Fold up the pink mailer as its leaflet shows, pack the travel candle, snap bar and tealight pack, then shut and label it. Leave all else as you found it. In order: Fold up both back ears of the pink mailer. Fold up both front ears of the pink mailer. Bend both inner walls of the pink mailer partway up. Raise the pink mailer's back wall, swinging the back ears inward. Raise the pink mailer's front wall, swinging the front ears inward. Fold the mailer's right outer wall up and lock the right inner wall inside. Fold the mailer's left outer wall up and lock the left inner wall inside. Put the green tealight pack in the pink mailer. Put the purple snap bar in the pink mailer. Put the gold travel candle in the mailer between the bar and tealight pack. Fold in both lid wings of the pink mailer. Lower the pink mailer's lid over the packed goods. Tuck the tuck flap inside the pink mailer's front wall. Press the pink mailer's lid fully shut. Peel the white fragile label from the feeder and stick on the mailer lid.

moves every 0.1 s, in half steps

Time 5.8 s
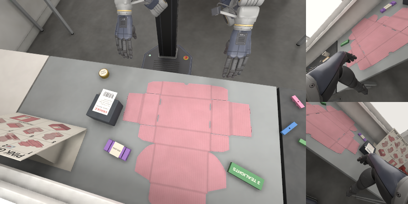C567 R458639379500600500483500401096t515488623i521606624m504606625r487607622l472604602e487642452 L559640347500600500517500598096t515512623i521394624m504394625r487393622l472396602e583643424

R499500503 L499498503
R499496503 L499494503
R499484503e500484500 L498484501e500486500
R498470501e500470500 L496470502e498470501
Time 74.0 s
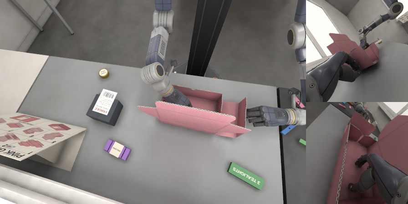C567 R511668310501600498582498443064t516505624i524584626m506583625r490541564l479540558e496626398 L574663296427568506568573499000t516457623i522451624m507454623r490458558l478458552e623618357

Lt500500499i502499501m498496502r499499498l500499498
L492498502t500502500i501498501m499496502l500500499
Li501497501r500500501l500501501
L495500503500502500500r500501503l501502503
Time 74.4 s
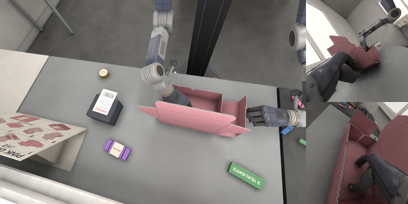C567 R511668310501600498582498443064t516505624i524584626m506583625r490541564l479540558e496626398 L574661296426567508567574497000t515459622i524452625m505451624r490457556l478458551e623617355

Lr500501503
L494502501r500501502l501501502
L494502501500500500500r500501502
L487490501497502499500t500502500i502495502m500497501l500500501
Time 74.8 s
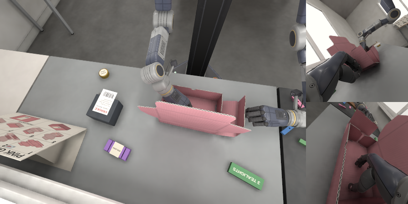C567 R510668310501600498582498443064t516505624i524584626m506583625r490541564l479540558e496626398 L574661296426567509567574496000t515459622i524452625m504451625r490459560l479460554e623617355

L477470502495506498500t500513501i504485503m501487502r500500502l500500502
L469460504495510498500t500523501i502473502m501475502r500500504l500500503
L463464506497514499500t500524501m501475501l500500503
L459470506500514500500t500515500i500480499m501484499
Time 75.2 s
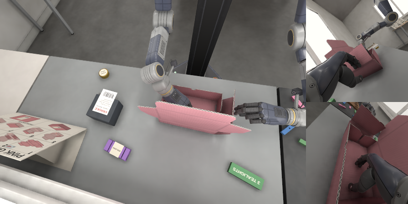C567 R510668310501600498582498443064t516505624i524585626m506583625r490541564l479540558e496626398 L568654297428568512567573489034t514479624i526432626m505428627r490459563l478460557e622618356

L457474507500510500500t500506500i500484498r500500502l500500502e497498495
L451476509499508498500i498488498
L448474511498508496500i497492499
L445474510500506496500t500499500i498498500m500501500r500501501l501501501
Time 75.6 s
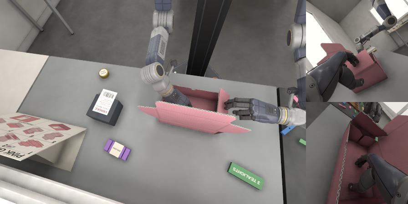C567 R510668310501600498582498443064t516505624i524585626m506583625r490541564l479540558e496626398 L558648299430569517567572483051t514486624i524416624m506422625r490459565l478460559e621618355

L450474510499504494500i500505501
L456488509497502488500i501506501
L466510507496500482500t501497501i500501501m500501500
L476524505494498478500t501491500i500501500m500504499r500500499l500500499
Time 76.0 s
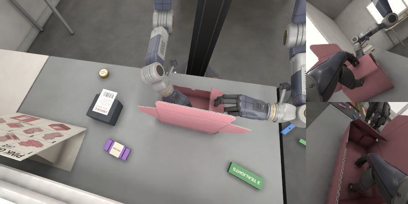C567 R510668310501600498582498443064t516505624i524585626m506583625r490541564l479540558e496626398 L549646301437575517573566481048t515485624i524420625m506423625r490460566l479461560e619619356

L484530503494498477500r500500497l500500498
L492532502494500477500t500493499i500503499m500504499l500500497
L496534500496500482500i500502500r500500497
L498534501499500487500r500500497l501499498
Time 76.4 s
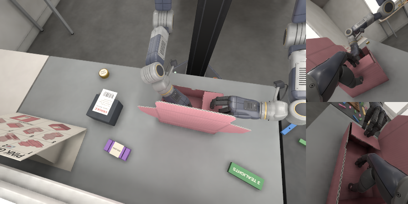C567 R510668310501600498582498443064t516505624i524585626m506583625r490541564l479540558e496626398 L548652302449585513583552478040t515479624i523422625m506425625r490460563l479461557e619619357

L502532499t501498500r500500497l501499498e505498497
L502526499t501501500i500499500m500502500r500499498l500499498
Lt500503501m500500501
Li500498500r500499500
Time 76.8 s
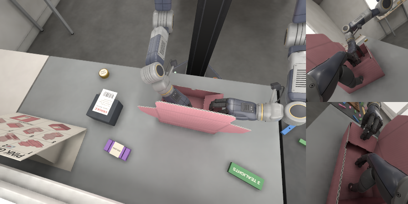C567 R510668310501600498582498443064t516505624i524585626m506583625r490541564l479540558e496626398 L549656302451587513584550478040t515479624i524422625m506426624r490459560l479460555e619619357

Lr500500501l500500501
Lt500503500i500501500m500497500r500500504l500500503
L499506498500500500500t500495500i500509500m500499500r500501506l501501505
L501510497t500495500i500512500
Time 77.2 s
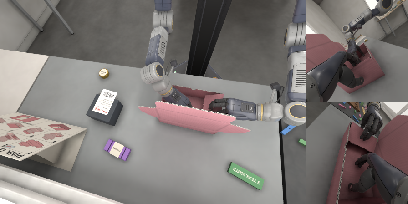C567 R510668310501600498582498443064t516505624i524585626m506583625r490541564l479540558e496626398 L549657302451586512584550478043t515481624i524423625m506423625r490460564l479460558e619619357

L503512497501500502500i500499500m500499500r500500502
L504514498t500495499i500501500m500502500
L501524497501500497500t500494499i499502500m500503500r500500499l500500499
L499538498500500491500i499506499m500504499r500500498l500500498
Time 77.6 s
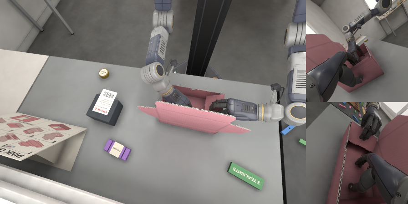C567 R510668311501600498582498442064t516506624i524585626m506584625r490541564l479540558e496626398 L550658301450586512583551478036t515476624i524425626m506425625r490459564l479461559e619619356

L496544500499500483500t500494499m500503499
L494546501498500472500m500503500
L492544502500500467500i500504500l500500499
L490544502499498465500r500503502
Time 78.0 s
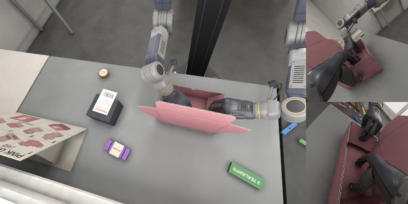C567 R510668311500600498582498442064t515507624i523586626m506585625r490541564l479540558e496626398 L549659301464593505590536475030t516473624i523428625m506428625r490457559l479461557e620619356

L490542502500498467500i500503500
L493540503503500468500t499496500i500503500m500502500
L495538503504500476500t500494499i500503499
L497538503508500488500t500493498i500504499m500503499l501499499
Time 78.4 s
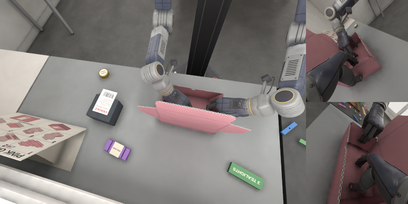C567 R510668311500600498582498442064t516506624i524586626m506584625r490541564l479540558e496626398 L549660301484599499596515475026t516472624i523431625m506430625r490458555l478461557e620618355

L499536503t500491498i500504499m500504499r500501506
Lt500490498
Lt500489498i499504500r500501505l500500499
Lt500488497i499504499m500503499
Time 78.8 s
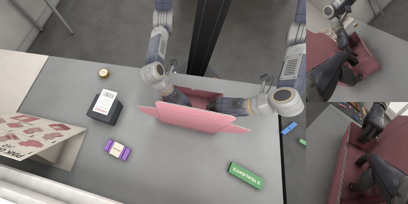C567 R510668311500600498582498442064t516506624i524586626m506584625r490541564l479540558e496626398 L549660301485599499596514475023t516471624i523434624m506433624r490458555l479460556e620618355

Lt500487496i499505499r500501504l500499498
L499532503t500486496m500503499
L501516502510500502500t501485496i500505499
L503502503511500506500t501484495m500503499e505496496
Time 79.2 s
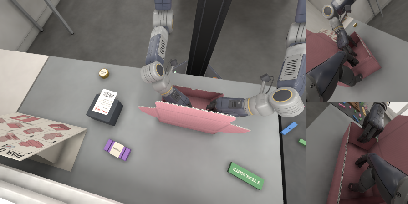C567 R510668311500600498582498442064t516506624i524586626m506584625r490541564l479540558e496626398 L549660301485599500596514475020t516471624i523435624m506435623r490457555l478459554e620618354

L504500500510500508500t501481495i499507499m500504499
L504500500508500507500t502480494i499507498m500505499
L506502499t502479493i499508498m500506499r500500501
L506502499505500506500t503477492i499510497m500507498
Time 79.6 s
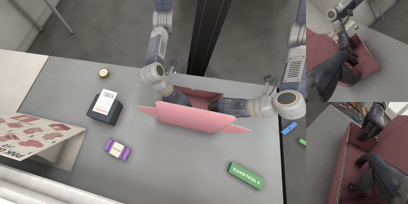C567 R510668311501600498582498443064t516506624i524585626m506584625r490541564l479540558e496626398 L549659301481598503595519475018t515469624i523436625m506436624r490457558l478459554e621618354

L508502498508500512500t503476491m500508497l500500499
L508502498508498516500t503475491i499511497m499509497
L508502498508498518500t504474490i499512496m499509496r500501499
L508502498508498518500t504472489i499512496m499510496
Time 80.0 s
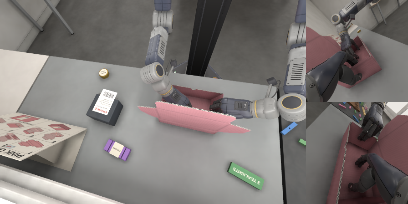C567 R510668311501600498582498443064t516506624i524585626m506584625r490541564l479540558e496626398 L550659301472596506592529475016t515468624i523437625m506437624r490456558l478459553e621618355

Lt504471488i498513495m500511495l501500499
L504502498504500505500t505470488i498514496m500512495
Lt505469487i498515495r500501499
Lt505468486m499512494l500499499
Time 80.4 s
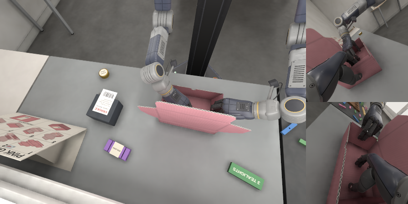C567 R510668311501600498582498443064t516506624i524585626m506584625r490541564l479540558e496626398 L550659301468594507591533475015t515468624i523438625m506438624r490456558l479459552e620618356

Lt505467485i498515494m499513494
hold
L504504500504498505500t503481494i499509497m500507497r500500499
L504502500506498513500t500498500i500501500m500501500r500500501
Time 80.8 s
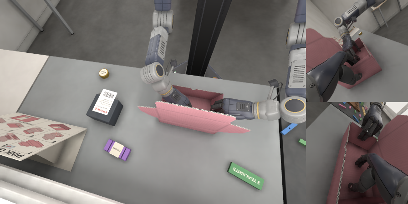C567 R510668311501600498582498443064t516506624i524585626m506584625r490541564l479540558e496626398 L550659301467594508591534475015t515468624i524438625m506438625r489456558l478458551e620618356

L503502501508498518500t500501500i500498500m500499500
L502504499507500521500t500502500i500498500m500498500
L500504500507500519500t500503499i500497499m500497499
L498504501507500519500r500500499
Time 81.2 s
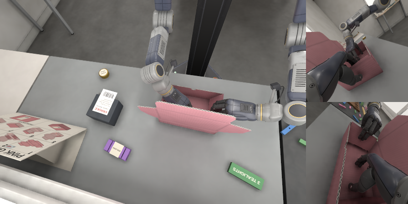C567 R510668311501600498582498443064t516506624i524585626m506584625r490541564l479540558e496626398 L550658301455588511585547477024t515472625i524433626m506433626r490456559l478458551e620619356

L498512501
L498528501501500497500t501500500i499500500
L496538502499500483500i499500500m500500499r501504507l501503507
L495540503496500473500t501495499i499502499m500502499
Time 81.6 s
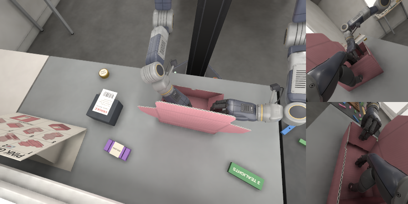C567 R510668311500600498582498442064t516506624i524585626m506584625r490541564l479540558e496626398 L550659301454588510585547477028t515474624i524431625m506431625r490455558l479459553e619619356

L490542502497500466500t501489498i499505499m500505499r500504504l500501504
L486542504501500464500t501485496i499508498m500508498r500501500l500499498e504496489
L486544504501500464500r500500499e504494485
L487542506502500466500t500491498l501499498
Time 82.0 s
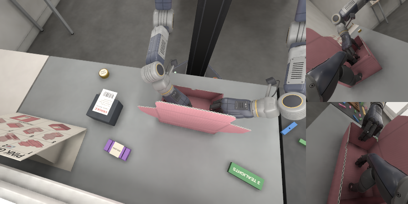C567 R510668311500600498582498442064t515506624i523585626m506584625r490541564l479540558e496626398 L549659301474597501593526475016t516468623i523437624m507437623r490457556l478460555e621618356

L489540505505500473500t500495499i500500501m500500501r500500501l501499498
L492538506508502485500t500497500i501498501m500498501l500499498
Lt499499500i501497501m500497501
L495536504t499500500r500501504
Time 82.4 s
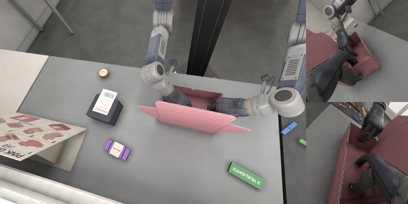C567 R510668311500600498582498442064t516506624i523585626m506584625r490541564l479540558e496626398 L549660301485599499596515475020t516470624i523436624m507436624r490457554l478459553e621618354

Li500498501m500498501r500501506l501500501
Lt500503501i500498501m500498501r500503510l500501503
Lt500501501i500500501m500500501r500502515l501502507
L499518503i500505500m500504500r500502512
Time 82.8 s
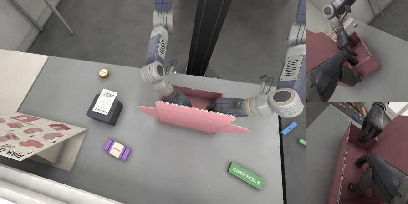C567 R510668311500600498582498442064t516506624i524585626m506584625r490541564l479540558e496626398 L548661301485599500596515475025t515474625i523433626m507434625r490459556l478461556e621618354

L501502502510502502500i500506500m500505500
L503498501511502506500i500506500m500505500
L504500500509500505500i500506500m500505500
L504502498503500503500i500501500m500505500
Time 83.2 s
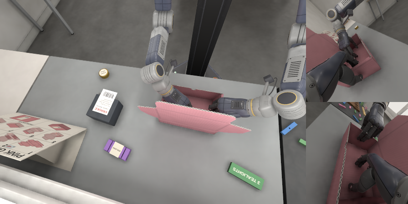C567 R510668311501600498582498443064t516506624i524585626m506584625r490541564l479540558e496626398 L549659301482598504595519475018t515473625i524440626m507439626r490460564l479461560e621618354

L505502497503500503500m500506499
L505502497506500508500t500493499i500505499m500502499r500499501
L505504497506500513500t501482495i499510497m499507496r500499499l500499498
L505504497506500517500t503472489i497515494m499512493r500500497l501500497
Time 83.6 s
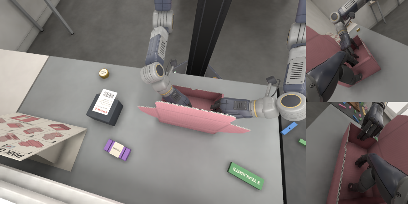C567 R510668311501600498582498443064t516506624i524585626m506584625r490541564l479540558e496626398 L550659301476597506594525476010t515468624i524443626m507443625r490459565l479461559e621618355

L504502498506500517500t504469486i496516493m499514492r500500497l501500497
L502502499504500514500r500500497l501500497
Li498515494m498512494r500500497
L497500499m498513494l500500498
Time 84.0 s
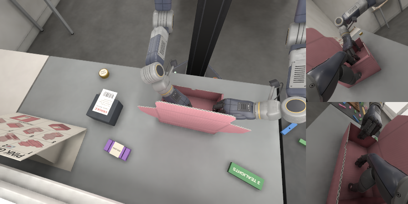C567 R510668310501600498582498443064t516505624i524585626m506584625r490541564l479540558e496626398 L551659301467594508591534476004t515464623i522445625m507445624r490459561l479461556e620619356

Li498516493r500500497l500500498
Lt503473488l500500498
L497502499498500492500
L496504500496500482500r499499498l500499498
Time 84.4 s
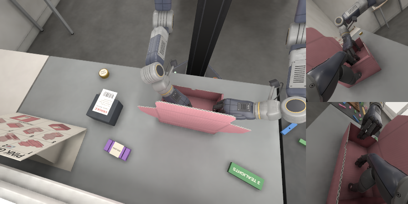C567 R510668310501600498582498443064t516505624i524585626m506584625r490541564l479540558e496626398 L550659301469595508592532476004t515464623i523446625m507445624r491459559l479461553e621618356

L496506500495500480500
L496508500497500484500
L497510499498500486500i497515493r500499499l500499499
L497512499497500488500
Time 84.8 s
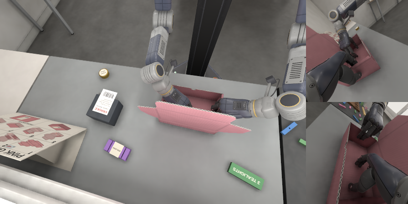C567 R510668311501600498582498443064t516506624i524585626m506584625r490541564l479540558e496626398 L550659301481598505595520475003t515465623i523446625m507446624r490458557l478459552e621618354

L499518498498500492500
L500524500e503498497
L500530500500500496500
L500536500t504471487r500499499l500499500
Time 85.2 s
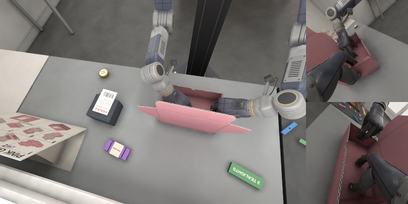C567 R510668311500600498582498443064t516506624i524585626m506584625r490541564l479540558e496626398 L550659301484599503596516475003t515464623i524446625m507446624r490458556l478459551e621617354

L498540501
L498544501502502495500
L498546501
hold
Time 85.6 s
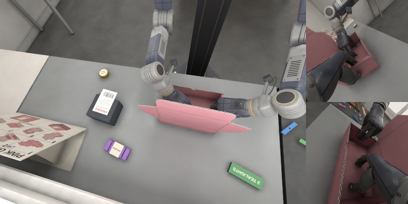C567 R510668311500600498582498442064t516506624i523585626m506585625r490541564l479540558e496626398 L550660301485599502596515475003t516464623i524446625m507446623r490456555l478458551e621617353

hold
Lt502481492i498509496m499508496
L497544499t500495499i499502499m500502499
Lt500501500i500499500m500499500
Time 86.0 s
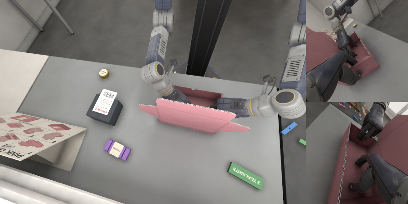C567 R510668311500600498582498442064t515506624i523586626m506585625r490541564l479540558e496626398 L550660301485599501595515474005t516466623i524446624m507446623r490456554l478458551e621617353

Lt500502500i500498500m500498500
L499540498t500501499i500496500m500496500
Lt500502500i500493501m500494501r500500503l500500501
Lt499502501i500493501m500493502r500501505l501502503
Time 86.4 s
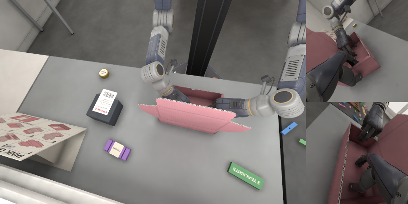C567 R510668311500600498582498442064t515507624i523586626m506585625r490541564l479540558e496626398 L549661301485599500595515474015t516471623i524440625m507441624r490457553l478458551e621617354

Lt499502501i500495501r500502511l501502506
R498524505r500500501 L504534498t499505501i500494500m499493501r499502516l500501503
R498494505t500501501i500500499m500501500l500500501 L504520500t499512500i500487500m499487500r499501517l501502503
R500456504t500500501i500501500m500502500 L504504500510500498500t500517500i500481500m500481500r499500516l501501503
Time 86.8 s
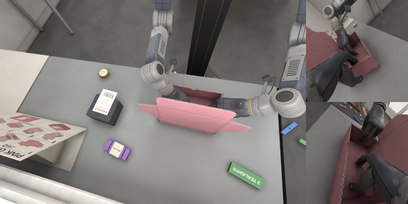C567 R510666312500600499582499443063t515508624i524585625m506586625r490541565l479540559e496626399 L550660301485599500596515474036t515479624i524429625m506429625r490461562l478461556e621618354

R499422498t500498500i500502500 L503484501510500498500t500512500m500486500r500498513l501501503
R497412499500502500500r500499501 L499462503506500495500r500498510
R491414504502506499500 L498444505504500494500t500502500m500498500l500500501
R483418510502512499500 L503436505501500493500r500500497
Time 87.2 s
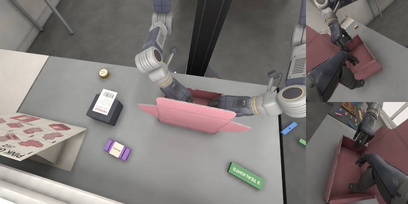C567 R509648311501600500580499440066t515506624i524587625m506587625r490540566l479540559e495625395 L550651300488599503596512475056t515489624i524418625m506418625r490459574l479461559e622616352

R465432514504528498500 L514444502498502492500r500501495
R447444514505544496500 L529460500498504492500e519482484
R432450516506552495500 L547480498499504494500r500500498e524486495
R427454518506558495500 L563496497498506496500r500500498e525492506
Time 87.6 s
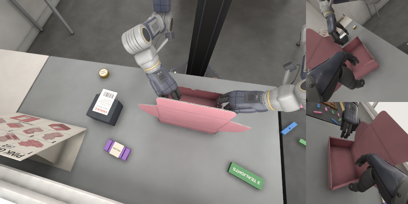C567 R497635315504600502555500417067t515506624i524587625m506587625r490540566l479540559e494625395 L558643300493600502596507472056t515489624i524418625m506418625r490459569l478461559e626613349

R425456519509560496500 L570504498498508496500r500500498
R426454521509560496500 L571506496500506496500r500500498
R425454519506560495500 L563506488500500496500
R423458516506558495500 L551508481500496496500
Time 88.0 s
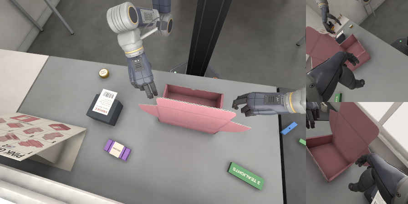C567 R481625319510599504513503401067t515506624i524587625m506587625r490540566l479540559e493625394 L573644298496600501595504470057t515489624i524418625m506418625r490459567l478461559e631612352

R428468507507554497500 L537508472500488496500
R432478496504548500500 L529510462500480496500
R439494482503538501500 L518510454500474496500
R446508470501530502500 L506510446503468497500
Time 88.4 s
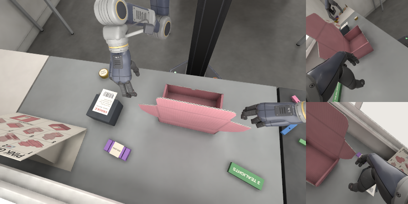C567 R466621316513599504479506402067t515506624i524587625m506587625r490540566l479540559e490623388 L578647288499600502599502486057t515489624i524418625m506418625r490459567l478461559e632610350

R455524455500522504500 L496512438503462497500
R460536442496516506500 L489514433501456497500e492488473
R464546433494510507500 L483514431500454496500
R466552427494506507500 L483512431500454496500
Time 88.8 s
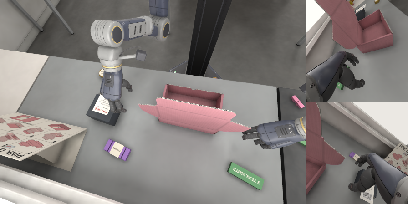C567 R457630303510600501468504405067t515506624i524587625m506587625r490540566l479540559e489621385 L576650273501600504598499519057t515489624i524418625m506418625r490459567l478461559e630608344

R465552426495506509500 L482512429501454497500
R465554426493506510500 L481512430501454497500
R467554425493506508500 L481512431501454497500
R467554425493508508500 L483512431501454497500
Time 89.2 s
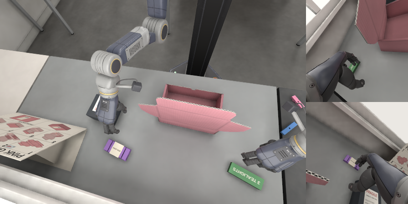C567 R449641286504600497463499407067t515506624i524587625m506587625r490540566l479540559e487618379 L572653257501600507586496551057t515489624i524418625m506418625r490459567l478461559e624605337

R467554425493508510500 L483512431501454497500
R466554423495506509500 L483512431498454496500
R465552424494506507500 L483512431498454496500
R468548431493506508500 L485510434501456497500
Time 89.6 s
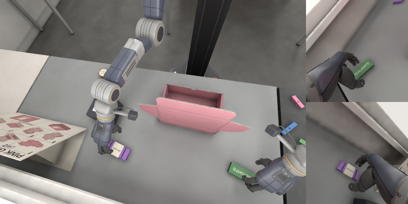C567 R441653269499600494458494409067t515506624i524587625m506587625r490540566l479540559e483611369 L568656241500600508563493577057t515489624i524418625m506418625r490459567l478461559e616600329

R481530458 L490504460499474498500
R496510486 L495500489
L500498504499498498500
hold
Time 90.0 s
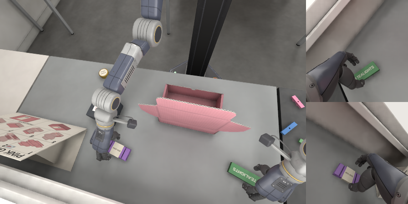C567 R439656265497600493457492410067t515506624i524587625m506587625r490540566l479540559e481607365 L568656238501600508557493582056t515489624i524418625m506418625r490459567l478461559e613597326

hold
R500526500t500502500 L500524504
R499548498t500507500i500498500m500497500r500501499 L500548504t500494500i500503500m500503500r500500499e488502499
R497556499t500502500i501500500m501500500r500501500 L499558507500502500500t500498500i500502500m500502500e484502499
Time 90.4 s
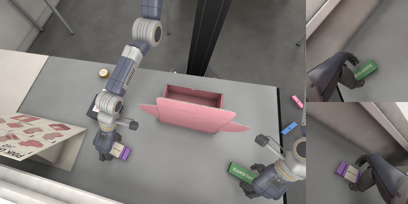C567 R439663264497600493458492410062t515509624i524587625m506586625r490540566l479540559e481607365 L568663238501600508557493582052t515486624i524419625m506419625r490459566l478461559e612598326

R499550498i500499500m501500500 L501550506t500493500i500503500m500503500r500500499e479502499
R501530502 L500530509t500501500i500501500m500499500e484502499
Li500499500m500499500
R500502504 Li500499500
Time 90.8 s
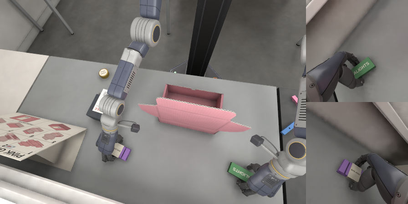C567 R439668264497600492458492410062t515509624i524586625m507586625r490541566l479540559e480605363 L568668239501600508558493581051t515486624i524420625m506420625r490459566l478461559e609599327

Rt500499500
Rt500498500
Lt500496500i500504500m500503501
R500506500505500497500 Lt500495500i500505500m500504501
R499508498511500495500t499499501 L500504504t500495500i500505500m500504501
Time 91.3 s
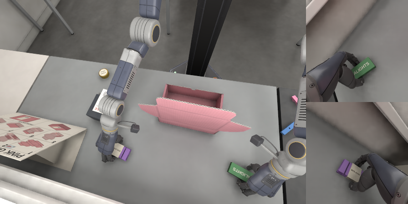C567 R439668264498600494457494410064t515507624i524586625m507586625r490541566l479540559e479603362 L567668239501600507558494581047t515484624i524423625m506421625r490459566l478461559e609599327

R501506502509500496500t499499501 Lt500495500i500505500m500505500
R500504504 Lt500496500i500505500m500505500
Lt500496500i500505500m500505500
Rt499500500 Lt500501500i500500499m500505500
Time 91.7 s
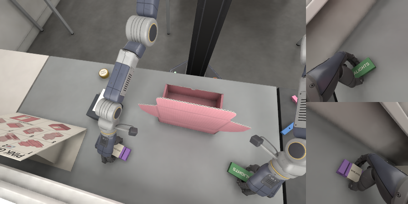C567 R439668263500600498457498410064t515507625i524586625m507586625r490541566l479540559e478600359 L567668239501600507558494581039t515481625i524427626m506426625r490459566l478461559e609599326

Rt499501500i500496500m500496500 Lm500504501
Rt500502499i500495500m500495500 Lt500498500i500502500m500499500
Ri500495500m500495500 Lt501491499i500504500m500501500r500500499
Rt500504500i500495500m500495500 Lt501486498i499507500m500503499r500500497l501500497
